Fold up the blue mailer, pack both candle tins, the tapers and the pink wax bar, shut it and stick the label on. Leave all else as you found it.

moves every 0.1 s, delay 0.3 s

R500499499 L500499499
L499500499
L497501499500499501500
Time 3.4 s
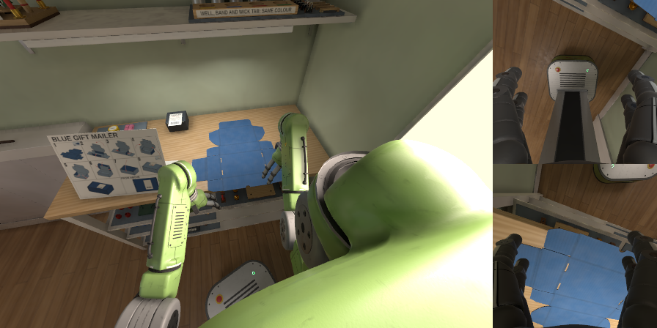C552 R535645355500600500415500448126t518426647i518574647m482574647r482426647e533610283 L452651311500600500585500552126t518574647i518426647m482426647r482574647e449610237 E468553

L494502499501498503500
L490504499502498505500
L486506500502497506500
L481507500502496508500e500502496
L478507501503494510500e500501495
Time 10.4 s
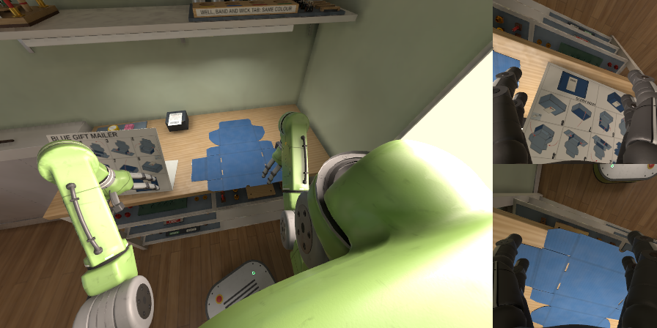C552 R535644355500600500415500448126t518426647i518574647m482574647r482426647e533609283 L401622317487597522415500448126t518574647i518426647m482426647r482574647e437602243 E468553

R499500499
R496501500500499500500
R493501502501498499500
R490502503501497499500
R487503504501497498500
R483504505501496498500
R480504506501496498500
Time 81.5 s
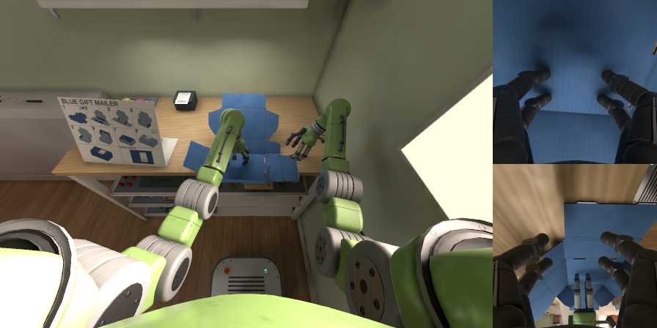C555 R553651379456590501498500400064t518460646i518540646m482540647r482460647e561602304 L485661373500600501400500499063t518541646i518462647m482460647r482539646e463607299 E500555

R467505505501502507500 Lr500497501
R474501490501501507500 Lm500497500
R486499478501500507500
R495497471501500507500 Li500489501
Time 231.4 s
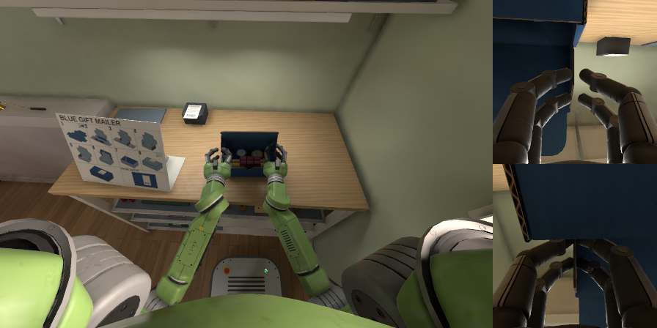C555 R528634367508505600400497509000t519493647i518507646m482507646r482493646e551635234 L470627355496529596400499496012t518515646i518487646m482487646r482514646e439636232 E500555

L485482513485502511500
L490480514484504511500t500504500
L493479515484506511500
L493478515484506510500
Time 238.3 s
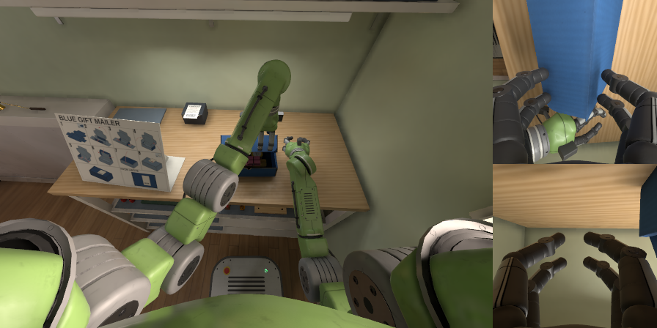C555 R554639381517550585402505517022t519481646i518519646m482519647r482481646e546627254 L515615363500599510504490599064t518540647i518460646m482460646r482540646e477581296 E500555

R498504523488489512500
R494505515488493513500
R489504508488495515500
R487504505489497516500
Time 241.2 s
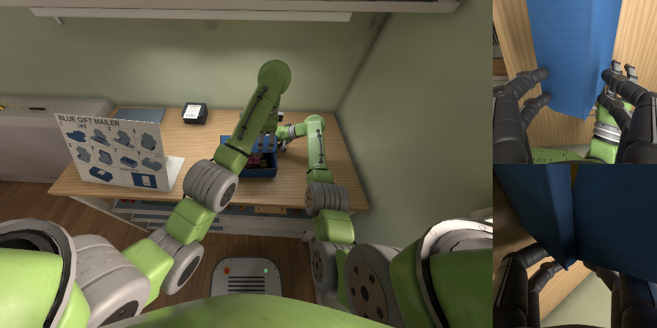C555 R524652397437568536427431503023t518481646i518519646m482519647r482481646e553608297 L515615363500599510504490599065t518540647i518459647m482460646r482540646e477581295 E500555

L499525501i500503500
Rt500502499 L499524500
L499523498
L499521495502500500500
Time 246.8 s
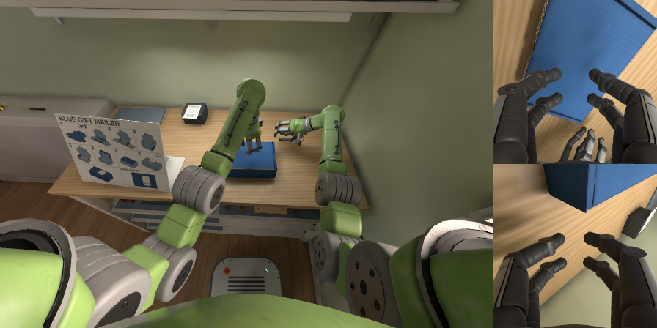C555 R540643398438570536425434501023t518480647i518519646m482519647r482481646e559601301 L499630369500600507453493588032t519524647i518476646m482476646r482525647e469587295 E500555

R501487493505488484500 L465494523509466500500
R501489492505488483500 L466494523509466499500
R501488492505488482500 L467495522510467498500
R500488492506488483500 L469497519512469495500
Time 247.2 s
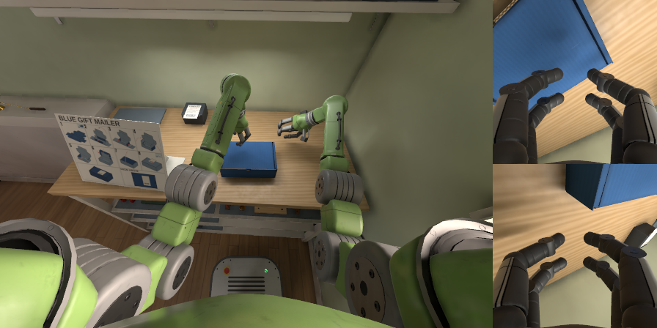C555 R543638396448579533415449487023t518480647i518519646m482519647r482481646e559599301 L485627379495598517417486555029t519523647i518477646m482478646r482523647e464586297 E500555

R500488492505488483500 L472499515515471491500
R498489491505487484500 L474500512518472489500
R496490491504486485500 L474500511519473488500
R493492490503485486500 L474501511519473488500
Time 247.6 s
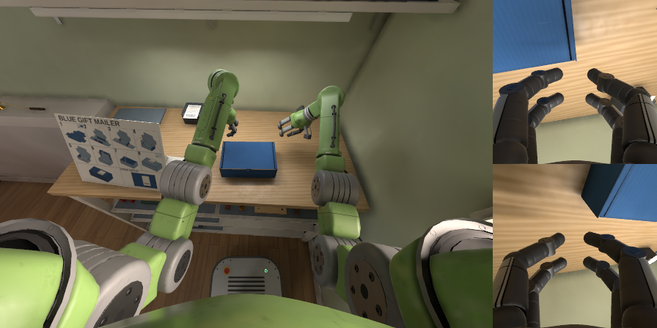C555 R544634393462587531409472469023t518480647i518519646m482519647r482481646e555598299 L472626389488596526401485509030t519523647i518477646m482477646r482523647e461586300 E500555

R492493490502484487500 L475501513518473488500
R488496490501482489500 L475502513518473488500
R485498489500481490500e495497502 L476501513519473488500e494521490
R484499488499481490500e490499501 L476502511519474487500e497513494
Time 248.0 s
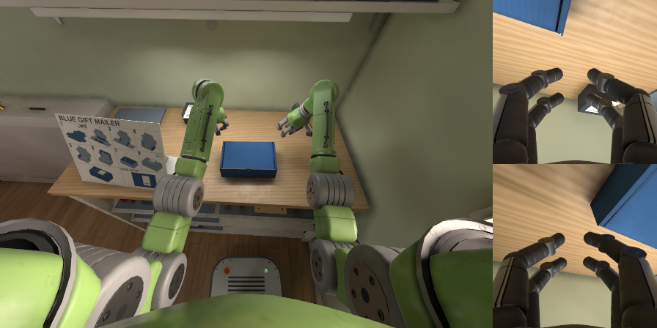C555 R543630391476592531413494451023t518480647i518519646m482519647r482481646e551597299 L461626395490588545405505469030t519523647i518477646m482477646r482523647e455594294 E500555

R483498488499481490500 L477501510519475486500
R483497489500481491500 L478501507521480483500
R483499488499481491500 L479504503523485480500
R484498487499481491500 L480504501524487478500
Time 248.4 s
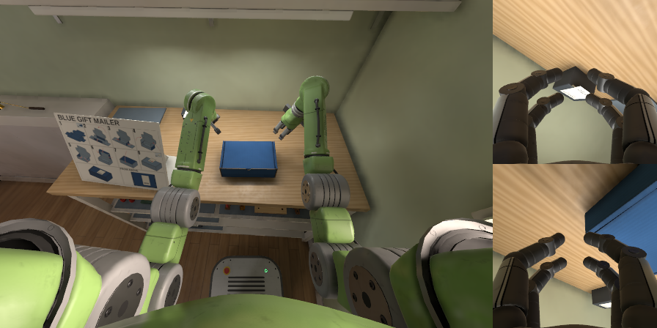C555 R538628386483595526429506430023t518480647i518519646m482519647r482481646e547596298 L451626401484577561427532440030t519523647i518477646m482477646r482523647e452600289 E500555

R484498488499481490500 L481504501525488478500
R484498488499480490500 L481504502525488478500
R484499488499480491500 L482504502525488478500
R484499488499481491500 L482504503524488478500
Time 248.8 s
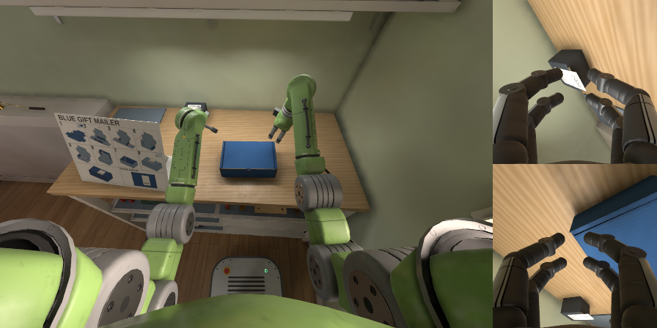C555 R531628382489597521452513413023t518480647i518519646m482519647r482481646e543597297 L443627404486560578456567440030t519523647i518477646m482477646r482523647e449608280 E500555

R485499489500483491500 L483504502523489479500
R490498493500489494500 L490502501515493487500
L497501499507497495500
hold
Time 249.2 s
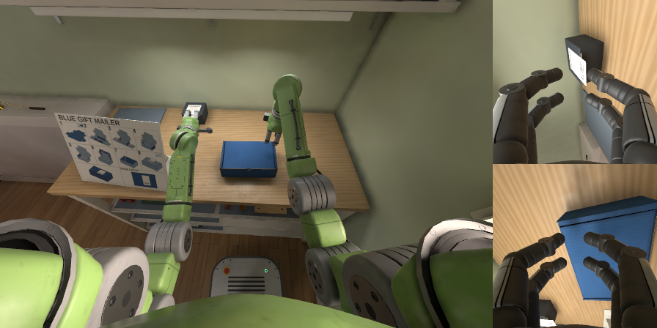C555 R525628377497598518480517404023t518480647i518519646m482519647r482481646e538597296 L435628406486535592491593463030t519523647i518477646m482477646r482523647e447618272 E500555

R501500499500500501500
hold
hold
hold
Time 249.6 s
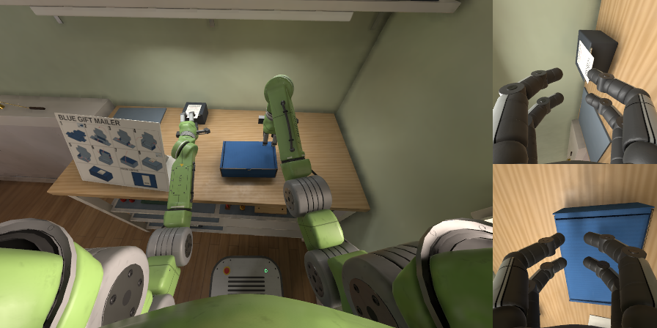C555 R523627376501598518490518402023t518480647i518519646m482519647r482481646e536597296 L432628407484524596504597476030t519523647i518477646m482477646r482523647e447621270 E500555

R501499498 L499499500
hold
hold
hold
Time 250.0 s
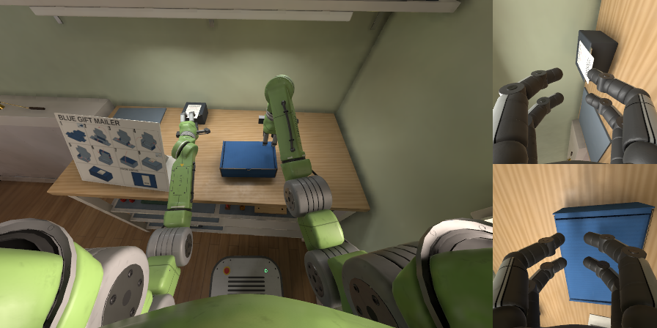C555 R523627376500598518490518402023t518480647i518519646m482519647r482481646e536597296 L432628407484524596504597476030t519523647i518477646m482477646r482523647e446621270 E500555

B501496499
B502486497
B505471494
B507457491
B508447488
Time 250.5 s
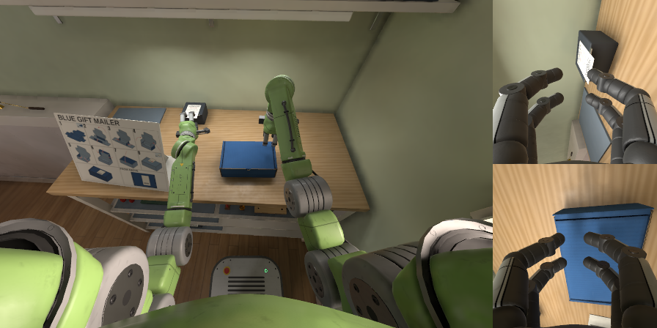C555 R523627376500598518490518402023t518480647i518519646m482519647r482481646e537597296 L433628407484524596504597476030t519523647i518477646m482477646r482523647e447621270 E500555

B508443487
B508445488
B508454490
B506467492
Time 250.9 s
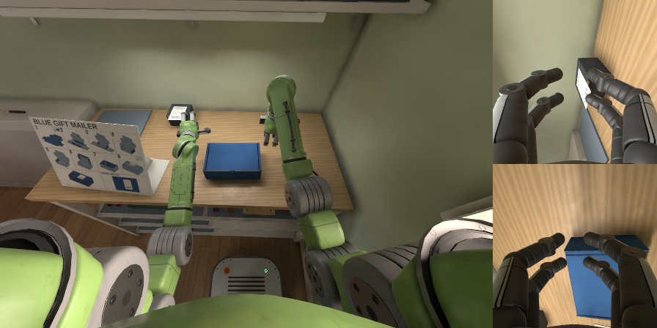C555 R524627376500598518490517402023t518480647i518519646m482519647r482481646e534597295 L433628407484524596504597476030t519523647i518477646m482477646r482523647e444621270 E500555

B503482495
hold
hold
hold
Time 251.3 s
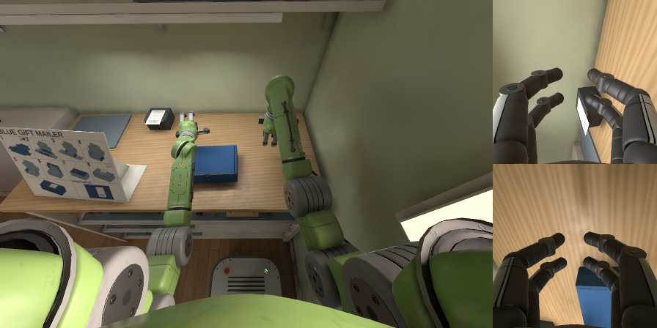C555 R521627376499598518490517402023t518480647i518519646m482519647r482481646e533597295 L431628407484524596504597476030t519523647i518477646m482477646r482523647e443621270 E500555

hold
hold
hold
hold
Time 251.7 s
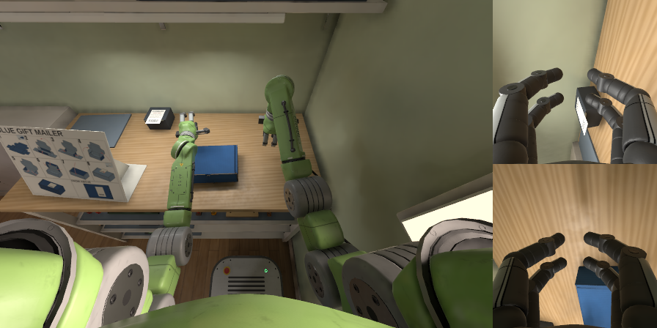C555 R523627376500598518491518402023t518480647i518519646m482519647r482481646e538597296 L433628407484524596504597476030t519523647i518477646m482477646r482523647e448621270 E500555

hold
hold
L482503499501500500500e496494502
L465506500502500500500e491494504
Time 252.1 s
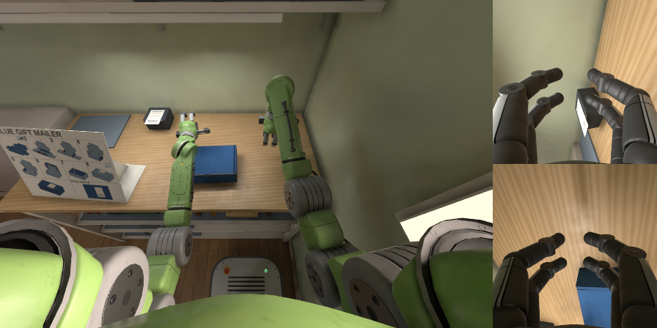C555 R523627376500598518490517402023t518480647i518519646m482519647r482481646e536597295 L432628407484524596504597476030t519523647i518477646m482477646r482523647e446621270 E500555

L455508501503500500500e488497506
Re500500501 L455510501e487504507
L455508500502500501500
L455507500503500501500
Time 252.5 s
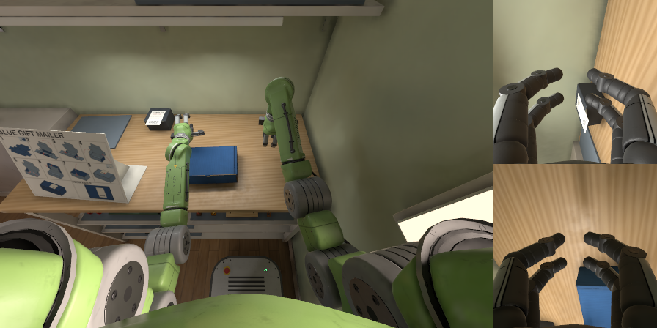C555 R523629376500598518490518402023t518480647i518519646m482519647r482481646e536598295 L423631408484523596504597478030t519523647i518477646m482477646r482523647e445621271 E500555

L455507500503500501500
L456508500503500501500
L459509501503500501500
L461512502503500500500
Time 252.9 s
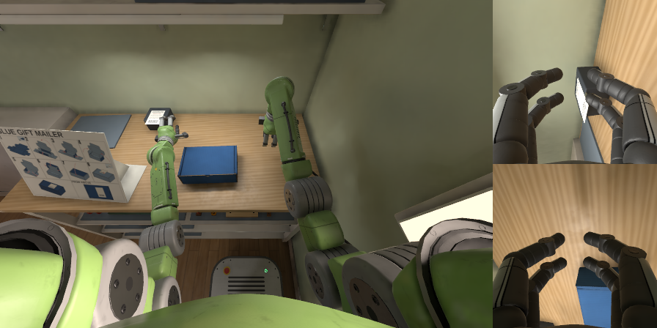C555 R523628376500598518490518402023t518480647i518519646m482519647r482481646e537597295 L405634408484519597504598481030t519523647i518477646m482477646r482523647e439622274 E500555

L464513503503500500500
L467512503504500501500
L479507501
L492502499
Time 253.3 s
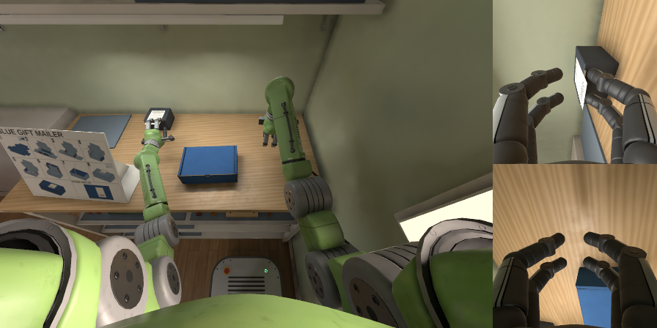C555 R523628376500598518490518402023t518480647i518519646m482519647r482481646e537597295 L388639410484515598503599485030t519523647i518477646m482477646r482523647e433627278 E500555

hold
hold
hold
hold
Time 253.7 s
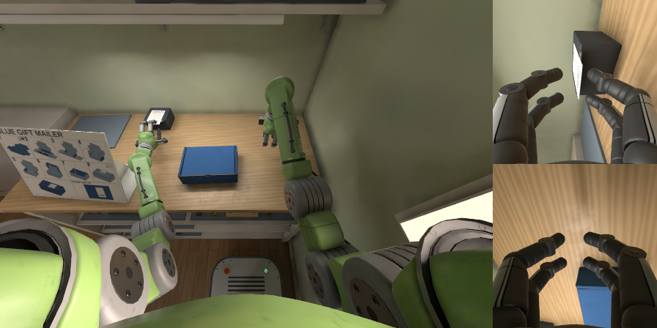C555 R523628376500598518490518402023t518480647i518519646m482519647r482481646e537597295 L380642410484512598502599488030t519523647i518477646m482477646r482523647e428629281 E500555

L502499500
hold
L502498499
hold
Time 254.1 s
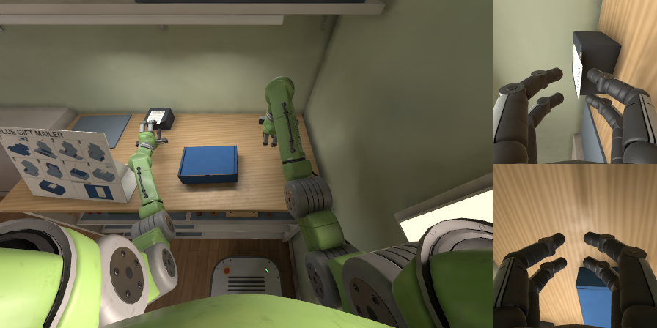C555 R523628376500598518490518402023t518480647i518519646m482519647r482481646e537597295 L380642411484512598502599488030t519523647i518477646m482477646r482523647e428629282 E500555

hold
hold
L497503505502499500500t500495500i500504500m500504500r500495500
L494506510504499501500
L492507512504499501500i500504500m500504500
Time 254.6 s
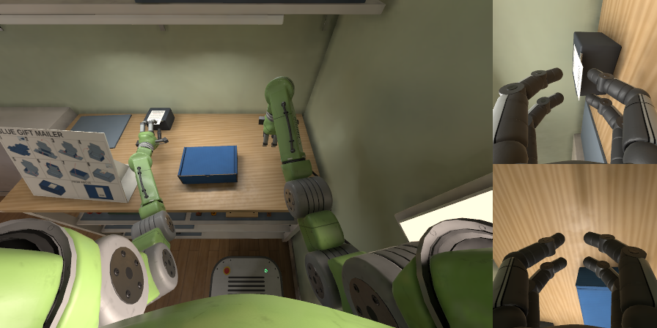C555 R523628376500598518490518402023t518480647i518519646m482519647r482481646e537597295 L381642411484512598502599488030t519523647i518477646m482477646r482523647e428629282 E500555

L493506512504499501500t500497499i500504499m500504499r500495499
L495504511t499500500i500502500m500501500r500499500
L496501510502500500500t500501500
L497500510502500500500t500501500
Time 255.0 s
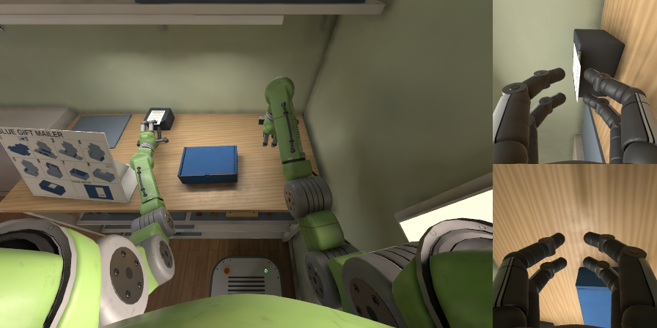C555 R523628376500598518490518402023t518480647i518519646m482519647r482481646e537597295 L379644414483508598502600492022t519518647i518480646m482481646r482519647e426629285 E500555

L497499509502500501500e493487515
L498499505e495489510
Le498494505
hold
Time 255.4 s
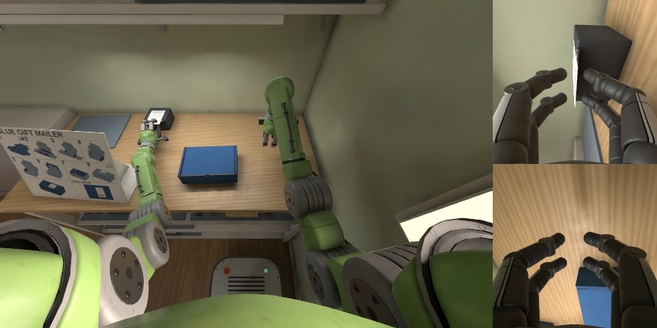C555 R523628376500598518490518402023t518480647i518519646m482519647r482481646e537597295 L376645419483504598501600496020t518518647i518482646m482482646r482517647e423627291 E500555

hold
hold
hold
hold
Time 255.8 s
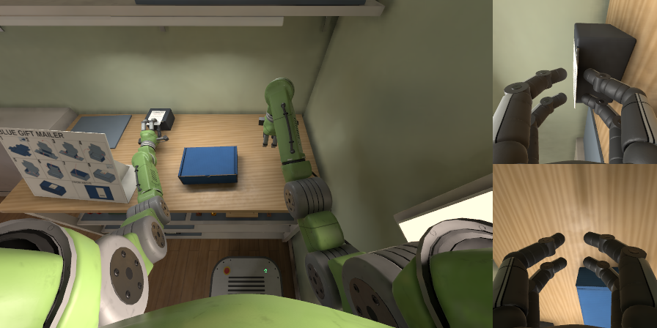C555 R523629376500598518490518402023t518480647i518519646m482519647r482481646e537598295 L375646421483503598501600497020t519518646i518482646m482482646r482517647e422625293 E500555

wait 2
Lt500496500i500504500m500504500r500495500
hold
Lt500496500i500504500m500504500r500495500
Lt500496500i500504500m500504500r500495500
Lt500496500i500504500m500504500r500495500
Lt500496500i500504500m500504500r500495500
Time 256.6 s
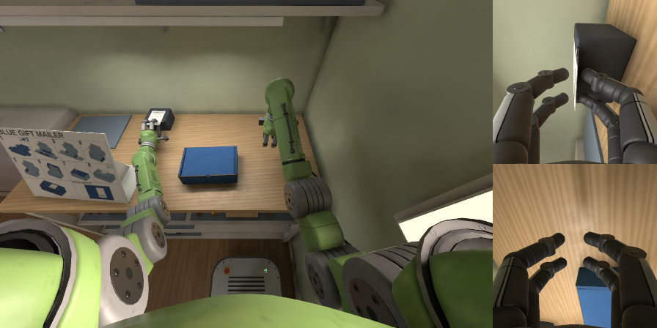C555 R523629376500598518490518402023t518480647i518519646m482519647r482481646e537598295 L376646421483504598501600497014t519515646i518485646m482485646r482514647e422625293 E500555

Lt500496500i500504500m500504500r500494499
Lt500496500i500504500m500504500
Lt500496500i500504500m500504500r500496500
Lt500496500i500505500m500505500
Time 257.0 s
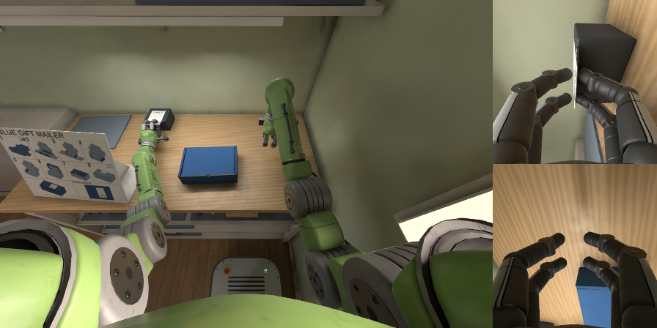C555 R523629376500598518490518402023t518480647i518519646m482519647r482481646e537598295 L375646421483504598501600496005t519510646i518489646m482489646r482509647e422625293 E500555

L502494495t500500499i500502499m500502499r500499499
L502487490t500496498i500507497m500506497r500494497
L506480485t500492495i500511494m500511494r500488493
L511473482t500491496i500512494m500512494r500487494
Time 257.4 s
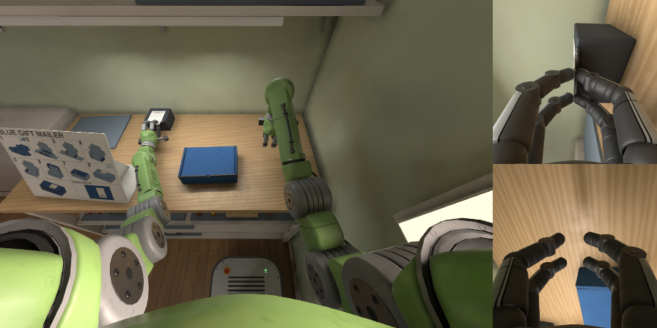C555 R523629376500598518490518402023t518480647i518519646m482519647r482481646e537598295 L376646421483504598501600496000t519507647i518492647m482492647r482506647e422625293 E500555

L520470484e515508482
L532473489
L543480493499500499500
L549484494497500499500
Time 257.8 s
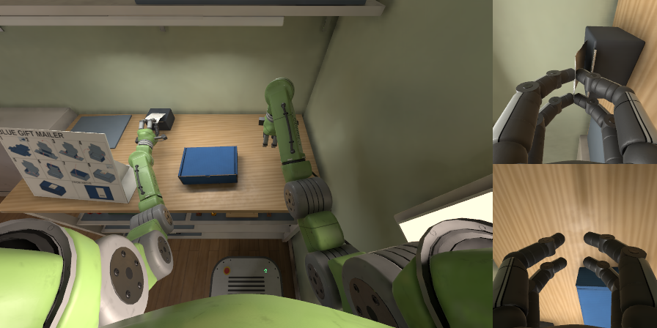C555 R523629375500598518490518402023t518480647i518519646m482519647r482481646e537598295 L378638415483504598501600496000t519507646i518494646m482493646r482505646e426628287 E500555

L553487491494500499500
L556489488492500499500
L557490486491500498500
L557490487491500498500
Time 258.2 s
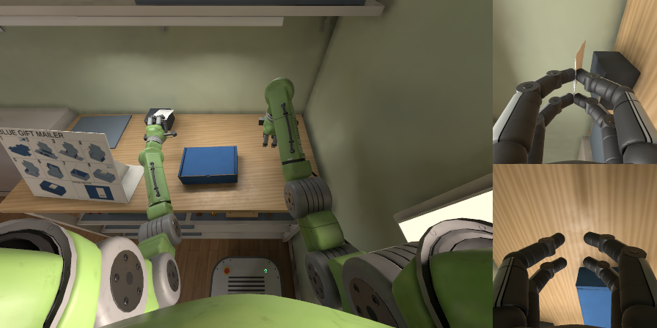C555 R523629376500598517490517402023t518480647i518519646m482519647r482481646e537598295 L395631412483507598502600493000t519506646i518494646m482493646r482505646e434628279 E500555

L554491484490499498500
L549493478490499498500
L542495469491499498500
L537496460492500498500
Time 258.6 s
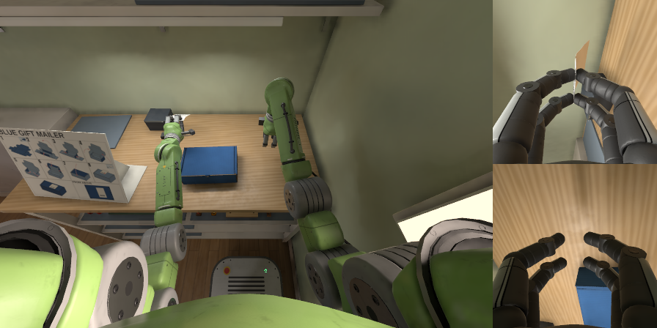C555 R523629376500598518490518402023t518480647i518519646m482519647r482481646e536598295 L418628407483521596504598480000t519506646i518494646m482493646r482505646e442620271 E500555

L533497454492500498500
L532497452492500498500
L532498452492500498500e501498466
L533498452491500498500
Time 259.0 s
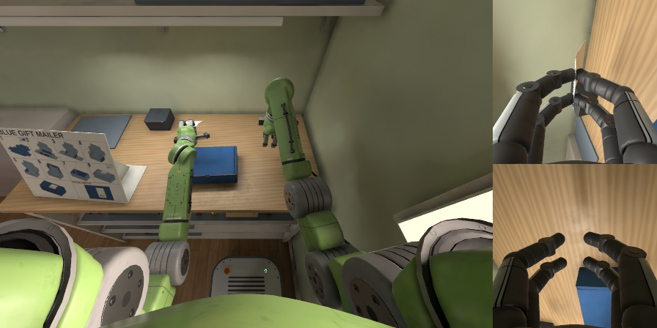C555 R523629376500598517490517402023t518480647i518519646m482519647r482481646e536598295 L435627393482533593506594468000t519506646i518494646m482493646r482505646e447617260 E500555

L533499453491500498500
L533498453492500498500
L532499452492500498500
L532498452491500498500
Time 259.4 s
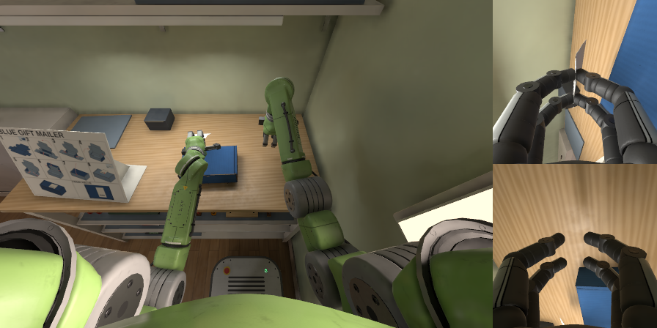C555 R523629376500598518490517402023t518480647i518519646m482519647r482481646e536598295 L448626373483544588509590457000t519506646i518494646m482493646r482505646e447616245 E500555

L526499462493500499500
L514500480
L504501494498500500500
hold
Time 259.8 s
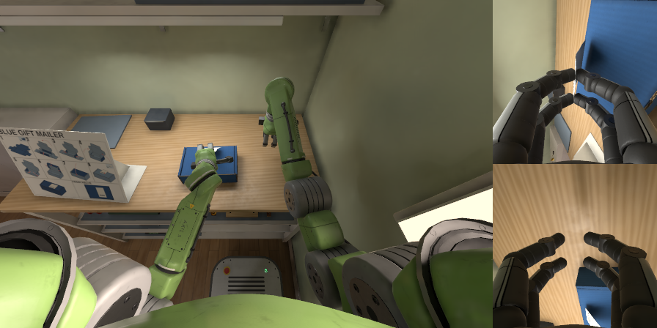C555 R523629376500598518490517402023t518480647i518519646m482519647r482481646e536598296 L461625354484554583511584447000t519506646i518494646m482493646r482505646e443612235 E500555

hold
hold
hold
Le504533509
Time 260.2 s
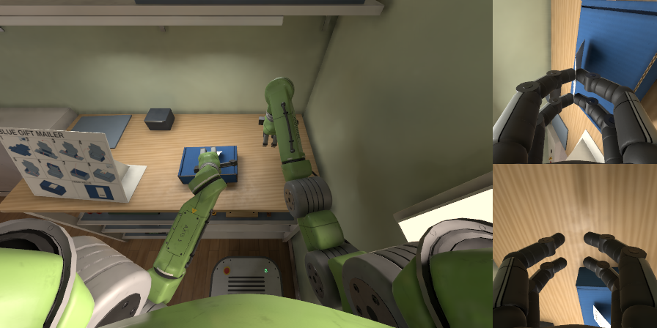C555 R523629376500598518490517402023t518480647i518519646m482519647r482481646e536598295 L463626352483556581511583445000t519506646i518494646m482493646r482505646e441611233 E500555

L500501499
hold
hold
Le504533509
